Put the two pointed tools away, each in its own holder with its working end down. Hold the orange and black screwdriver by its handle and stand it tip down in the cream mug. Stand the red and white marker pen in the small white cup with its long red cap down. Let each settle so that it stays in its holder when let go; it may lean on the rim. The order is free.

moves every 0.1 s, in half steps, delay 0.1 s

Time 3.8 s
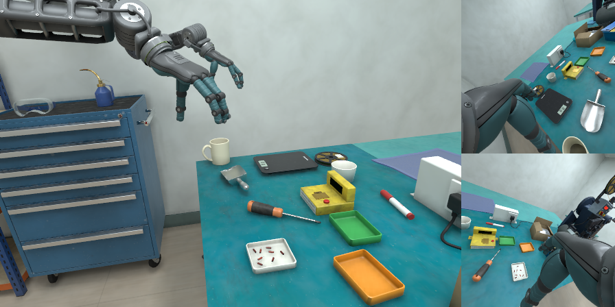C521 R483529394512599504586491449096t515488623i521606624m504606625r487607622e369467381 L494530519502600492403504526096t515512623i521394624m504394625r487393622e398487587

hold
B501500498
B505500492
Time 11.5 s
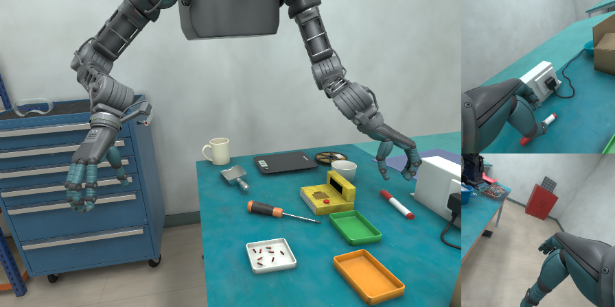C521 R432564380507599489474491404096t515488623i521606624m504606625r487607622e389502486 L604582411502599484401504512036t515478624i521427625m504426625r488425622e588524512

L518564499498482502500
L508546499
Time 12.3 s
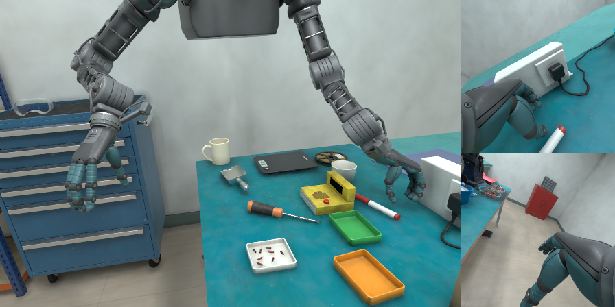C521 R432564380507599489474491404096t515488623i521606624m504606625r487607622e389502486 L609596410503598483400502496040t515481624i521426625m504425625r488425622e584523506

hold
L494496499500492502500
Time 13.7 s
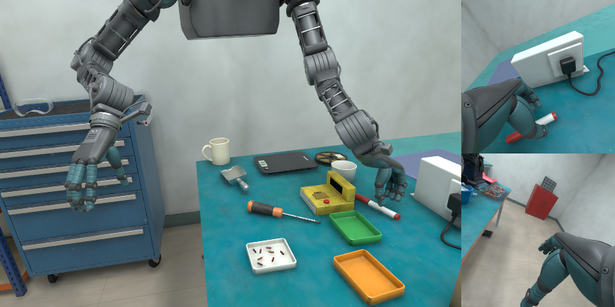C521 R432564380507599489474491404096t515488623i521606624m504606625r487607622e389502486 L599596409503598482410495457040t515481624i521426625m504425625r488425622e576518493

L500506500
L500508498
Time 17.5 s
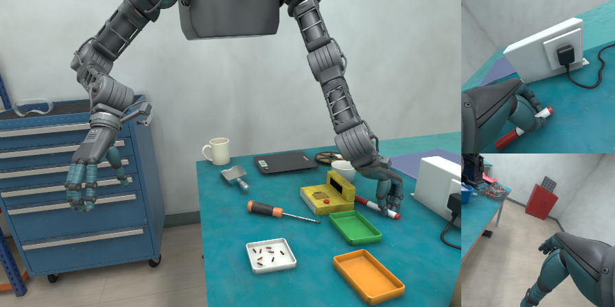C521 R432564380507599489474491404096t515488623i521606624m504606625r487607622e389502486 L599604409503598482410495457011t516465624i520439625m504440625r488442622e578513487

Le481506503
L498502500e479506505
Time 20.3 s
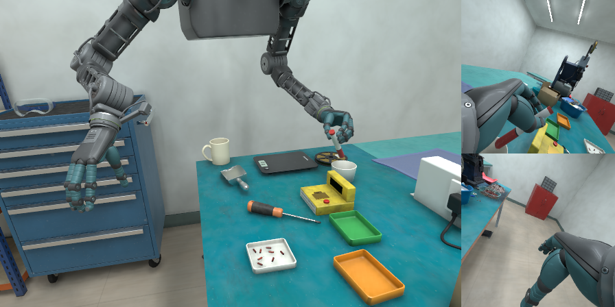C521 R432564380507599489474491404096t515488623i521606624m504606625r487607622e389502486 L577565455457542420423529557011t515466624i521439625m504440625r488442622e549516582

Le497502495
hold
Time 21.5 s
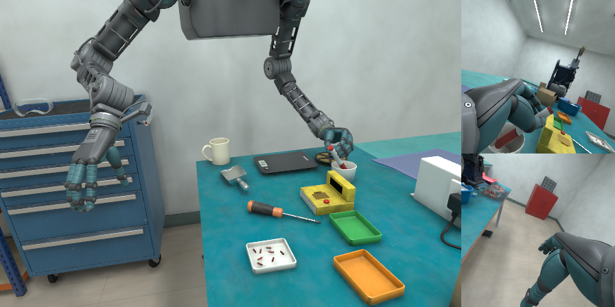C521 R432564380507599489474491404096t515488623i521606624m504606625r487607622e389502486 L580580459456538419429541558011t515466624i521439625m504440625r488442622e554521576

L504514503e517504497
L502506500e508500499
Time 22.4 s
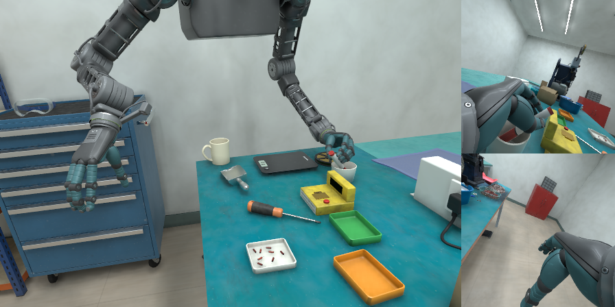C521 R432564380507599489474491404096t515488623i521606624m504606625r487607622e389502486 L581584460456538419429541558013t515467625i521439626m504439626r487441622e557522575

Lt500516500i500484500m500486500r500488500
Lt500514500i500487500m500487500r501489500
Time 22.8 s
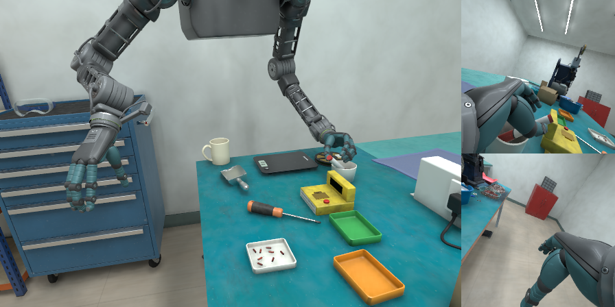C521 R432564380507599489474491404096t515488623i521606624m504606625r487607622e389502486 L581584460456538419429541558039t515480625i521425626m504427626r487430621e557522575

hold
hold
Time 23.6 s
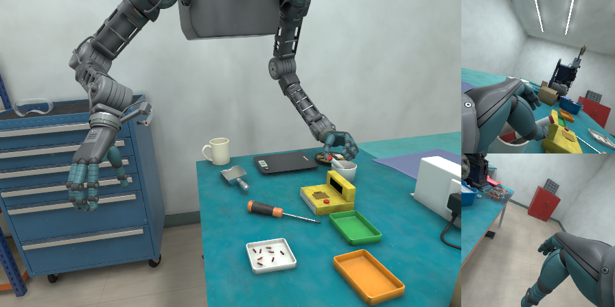C521 R433564380508599489480490402089t515494624i521598626m504599625r488599622e388501487 L582583461456538419429541558044t514483624i521424626m504424626r487423621e559521577

R531498519489452494500t500512500i500489500m500488500r500488500 L523462544e522470548
R537498522487446494500t500512500i500488500m500488500r500488500 L525450547e516462551
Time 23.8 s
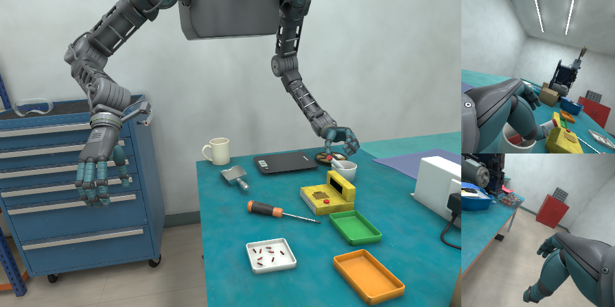C521 R436564382511598487496487401075t515502625i521591625m504592625r488593622e385497487 L585579466456539419429541558044t514483624i521424626m504424626r487423621e562518581

R542498525485442493500t500503500i500498500m500499500r500493500 L525442547e512458553
R546498528485440493500t501514499i500492499m500497499r500496500 L524434540e510456552
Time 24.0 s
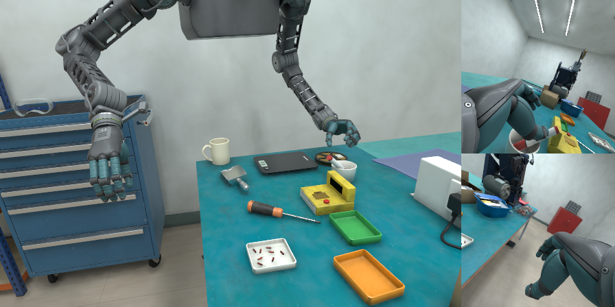C521 R441564384516597485516482403060t515509624i521584625m504584625r488584622e381491486 L588573471456539419429540558044t514483624i521424626m504424626r487423621e564514587

R546498528483440495500t500502500i500498500m500498500 L519432534e508456548
R548496528481440495500t500513499i500491500m500493500 L514434527e508458540
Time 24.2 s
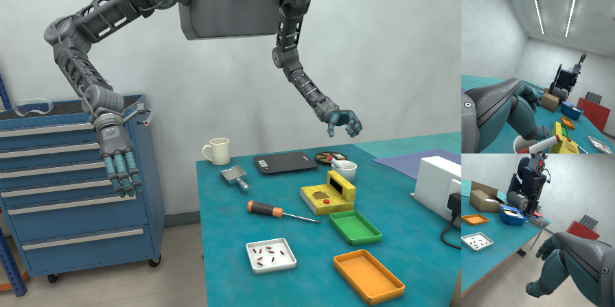C521 R446564388522596483537476410053t516515624i521581625m504585625r488583622e377483482 L590566476456539419429541558044t514483624i521424626m504424626r487423621e565509593

R552496531479442494500t499497500i500501500m500497500 L512442522e507462534
R551498533476442496500i500502500m500499500 L508456513e504472523
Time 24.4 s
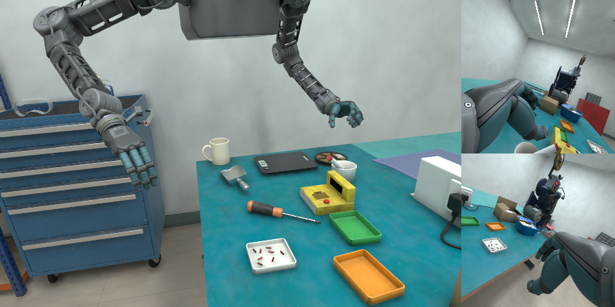C521 R452563391528594481556468423046t515518624i521578625m504581625r488582622e375477476 L591559478456539419429540558044t514483624i521424626m504424626r487423621e566504598

R553498535474442498500t500494500 L507470509e502482514
R555498536474444498500 L504484503
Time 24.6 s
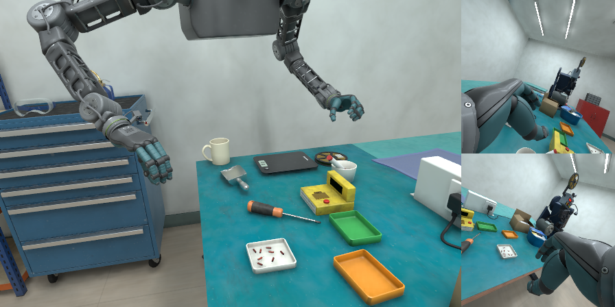C521 R458563395533592479570461441052t515514624i521580625m504581625r488582622e375474470 L592555480456539419429540558044t514483624i521424626m504424626r487423621e566501601

R557500536472444497500
R557502536472446499500 L500500500
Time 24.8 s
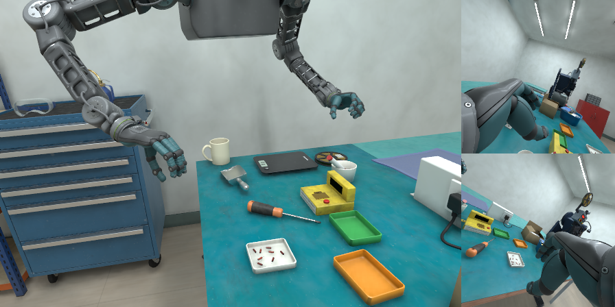C521 R464563398538589477581455461053t515513624i521581625m504581625r488582622e376473466 L592554480456539419429541558044t514483624i521424626m504424626r487423621e567500602

R557504536469446501500
R559506536467446501500
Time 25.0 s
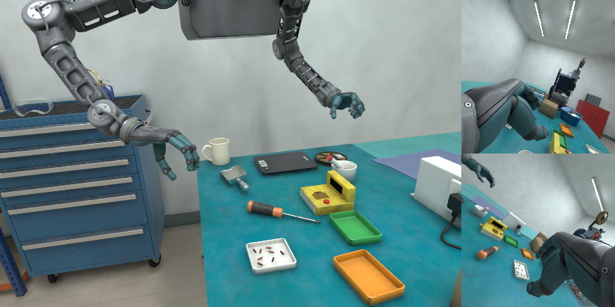C521 R470563402543587475586452484053t515513624i521581625m504581625r488582622e378474462 L592554480456538419429541558044t514483624i521424626m504424626r487423621e567500602

R561508538467448501500
R561510538465450500500
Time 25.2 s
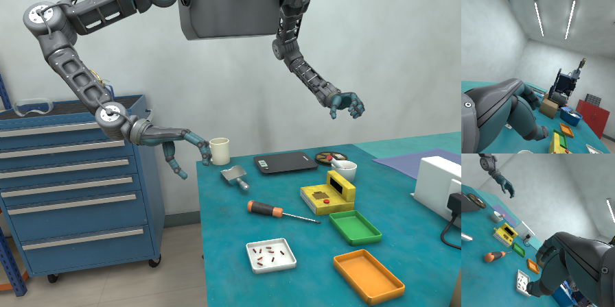C521 R477563406548583473587452508053t515513624i521581625m504581625r488582622e380477459 L592554480456538419429541558044t514483624i521424626m504424626r487423621e566500602

R561514536463450502500
R563520533463452504500
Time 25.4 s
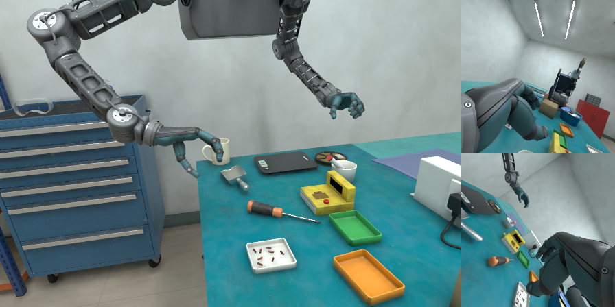C521 R484565410553580472584455531053t515513624i521581625m504581625r488582622e382481457 L592554480456538419429541558044t514483624i521424626m504424626r487423621e566500602

R564526531461452504500
R564532531459454503500
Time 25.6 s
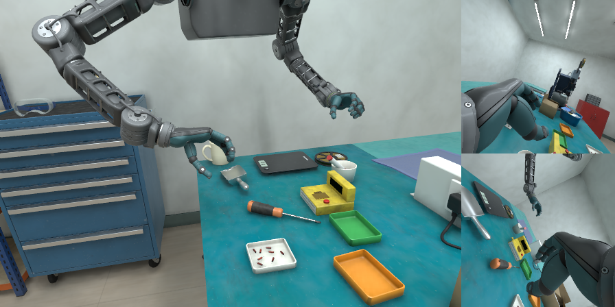C521 R491567414557576470577462552053t515513624i521581625m504581625r488582622e385485455 L592554480456538419429541558044t514483624i521424626m504424626r487423621e566500602

R564540529459456503500
R565554525457456505500
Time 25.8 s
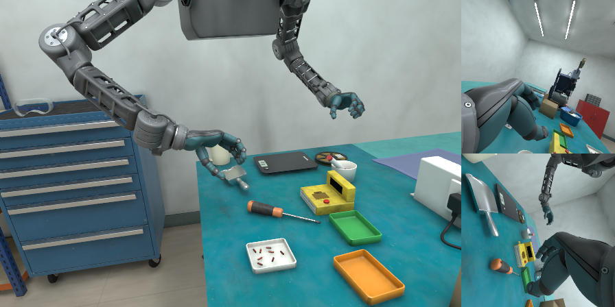C521 R498571417562572469567473569053t515513624i521581625m504581625r488582622e389491453 L592554480456538419429541558044t514483624i521424626m504424626r487423621e566500602

R564566519457458505500
R557574511467470505500
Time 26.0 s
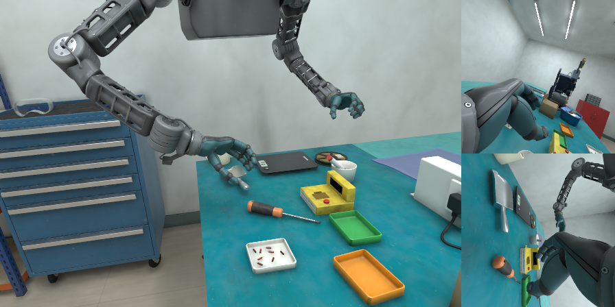C521 R505577419566568468554487583053t515513624i521581625m504581625r488582622e395497451 L592554480456538419429541558044t514483624i521424626m504424626r487423621e566500602

R548576504479482503500
R533564499489492502500
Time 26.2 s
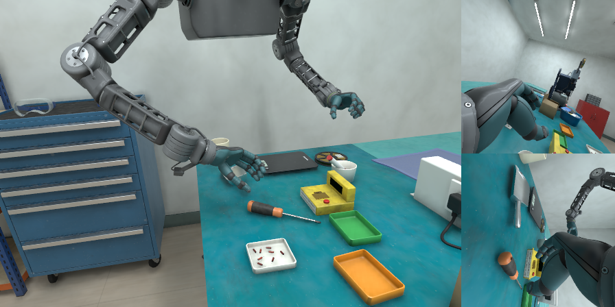C521 R512585420569565467546497589053t515513624i521581625m504581625r488582622e402503450 L593554480456538419429541558044t514483624i521424626m504424626r487423621e566500602

R521546497
R507524497
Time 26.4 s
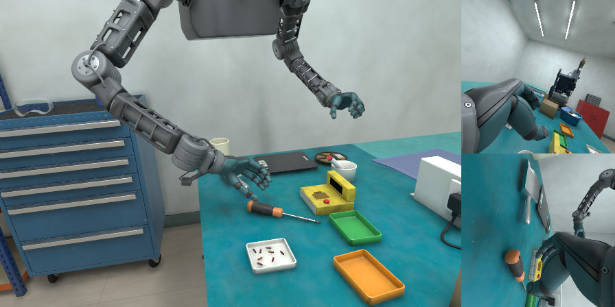C521 R515592420569564467544500590053t515513624i521581625m504581625r488582622e408508450 L593554480456538419429541558044t514483624i521424626m504424626r487423621e566500602

R500506498
R498500500500500500500
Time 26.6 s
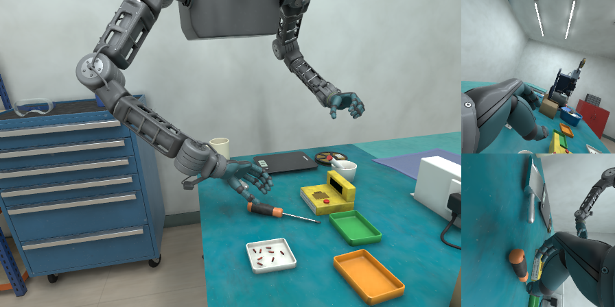C521 R516593420569564467544500590053t515513624i521581625m504581625r488582622e411510450 L593554480456538419429541558044t514483624i521424626m504424626r487423621e566500602

R500500500
hold
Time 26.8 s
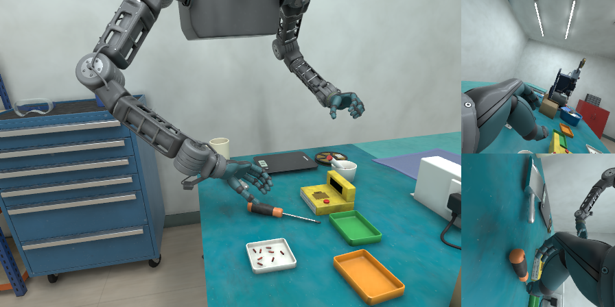C521 R515593420569564467543500590053t515513624i521581625m504581625r488582622e410510450 L592554480456538419429541558044t514483624i521424626m504424626r487423621e566500602

hold
R500504498
R502508498
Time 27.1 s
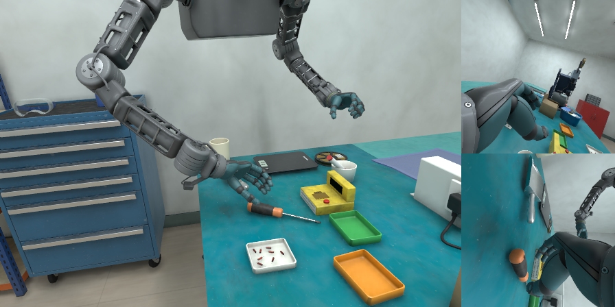C521 R516593420569564467544500590053t515513624i521581625m504581625r488582622e411510450 L592554480456538419429541558044t514483624i521424626m504424626r487423621e566500602

R504510501
R502510500
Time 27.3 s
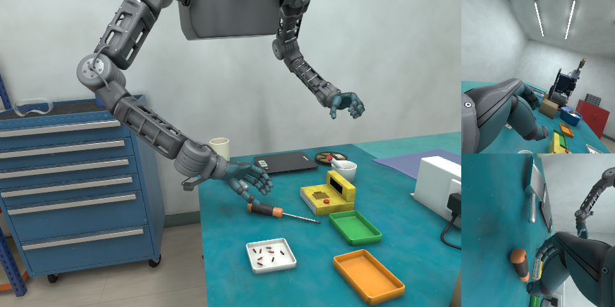C521 R516594420569564467544500590053t515513624i521581625m504581625r488582622e411511450 L592554480456538419429541558044t514483624i521424626m504424626r487423621e567500602

R502510500
R502510500
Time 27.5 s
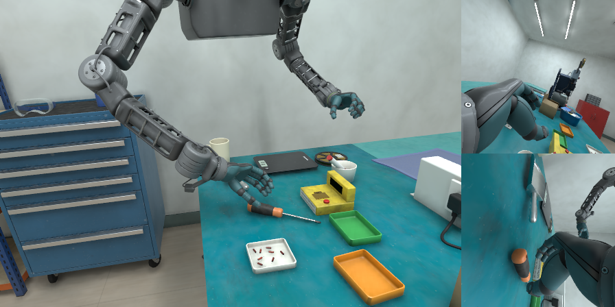C521 R516595420569564467543500590053t515513624i521581625m504581625r488582622e412511450 L592554480456538419429541558044t514483624i521424626m504424626r487423621e567500602

R502510500
R500512500
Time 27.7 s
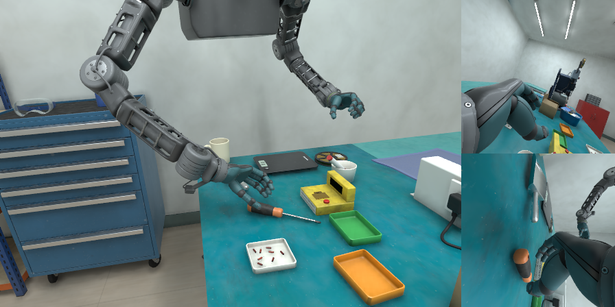C521 R516597420569564467544500590053t515513624i521581625m504581625r488582622e413512450 L592554480456538419429541558044t514483624i521424626m504424626r487423621e566500602

R500512500
R500510500t500501500r500496500
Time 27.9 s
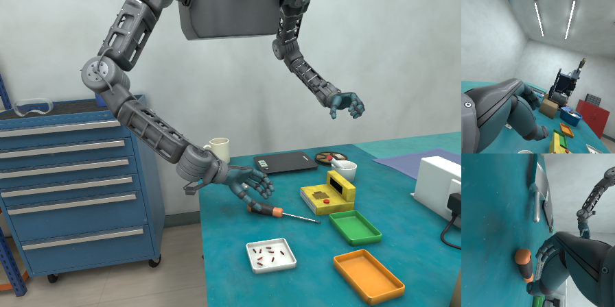C521 R516598420569564467544500590053t515513624i521581625m504581625r488582622e414512450 L592554480456538419429541558044t514483624i521424626m504424626r487423621e566500602

R500510500t500507500i500497500m500498500
R500512500t500503500m500497500
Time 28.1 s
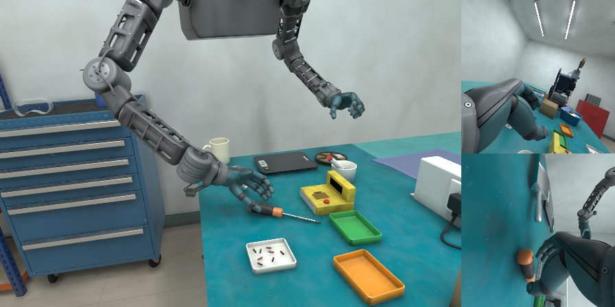C521 R516599420569564467544500590053t515513624i521581625m504581625r488581622e414513451 L592554480456538419429541558044t514483624i521424626m504424626r487423621e566500602

R502512500t500508500i500496500
R500510500t500499500i500499500m500500501
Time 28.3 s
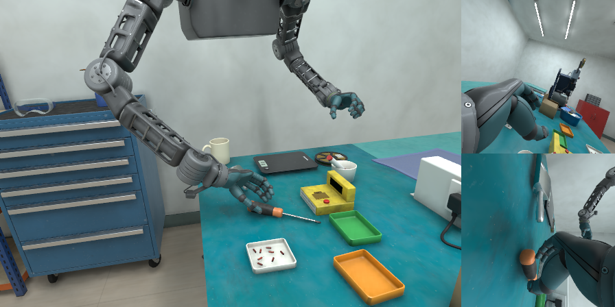C521 R516600420569564467544500590047t515517624i521579625m504579625r488578622e415514451 L592554480456538419429541558044t514483624i521424626m504424626r487423621e566500602

R500510500m500499500
R500510500
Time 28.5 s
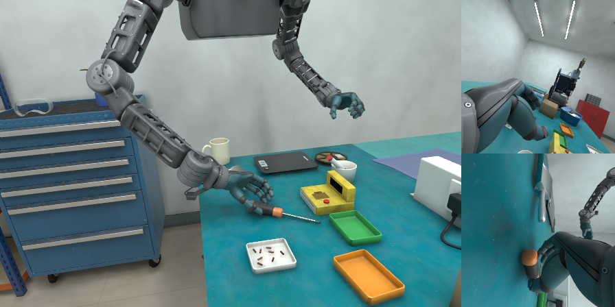C521 R516601420569564467544500590044t515519624i521577625m504579625r488578622e416514451 L593554480456538419429541558044t514483624i521424626m504424626r487423621e566500602

R500510500
R500512500
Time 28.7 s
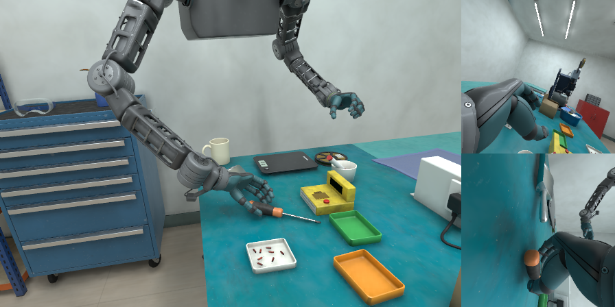C521 R517603420569564467544500590047t515516624i521578625m504578625r488578622e417515451 L592554480456538419429541558044t514483624i521424626m504424626r487423621e566500602

R500512500
R500510500
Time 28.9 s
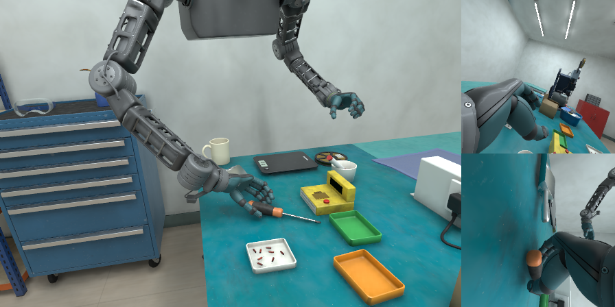C521 R516604420569564467543500590047t515516624i521578625m504578625r488578622e417515452 L592554480456538419429541558044t514483624i521424626m504424626r487423621e566500602

R500500500
hold
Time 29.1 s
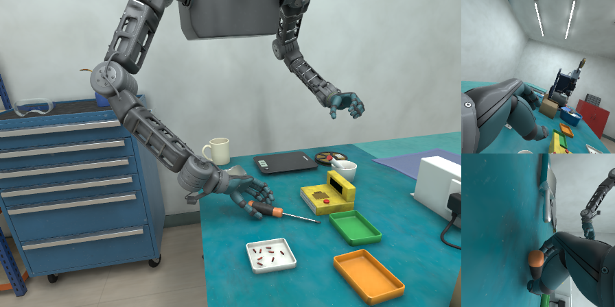C521 R516605420569564467544500590047t515516624i520578625m504578625r488578622e418516452 L592554480456538419429541558044t514483624i521424626m504424626r487423621e566500602

hold
hold
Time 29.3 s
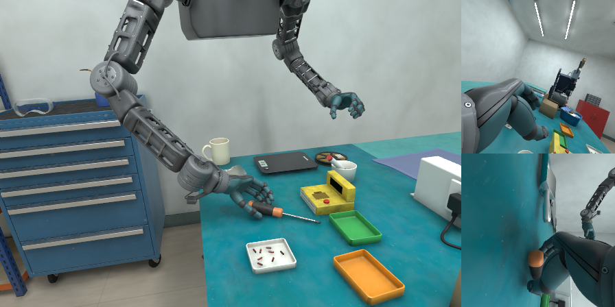C521 R517604420569564467544500590047t515516624i521578625m504578625r488578622e418516452 L592554480456538419429541558044t514483624i521424626m504424626r487423621e566500602

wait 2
Rt500502500i501498500m500498500r500497500
Rt500505500i500495500m500495500r500495500
Rm500495500r500495500
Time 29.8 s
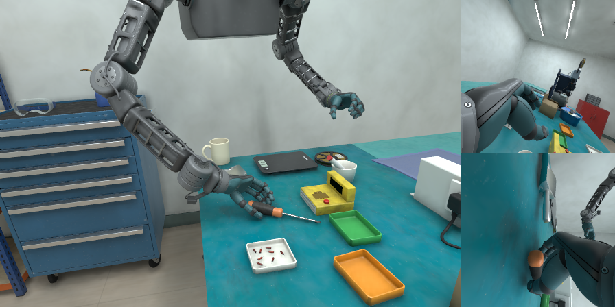C521 R517604420569564467544500590045t515517624i521577625m504576625r488577622e418516452 L592554480456538419429541558044t514483624i521424626m504424626r487423621e566500602

Rt500504500i500495500m500495500r500495500
Rt500504500i500495500m500495500r500495500
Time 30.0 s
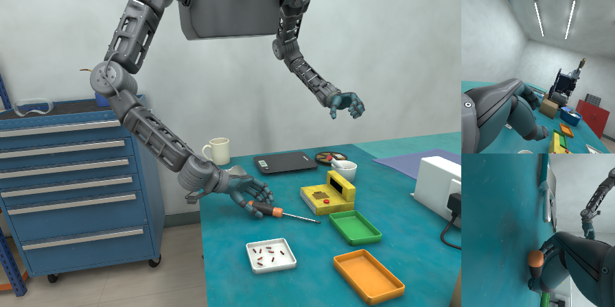C521 R517604420569564467544500590038t515520624i521574625m504573625r488573622e418516452 L592554480456538419429541558044t514483624i521424626m504424626r487423621e567500602

Rt500504500i500495500m500495500r500495500
Rt500504500i500495500m500495500r500494500
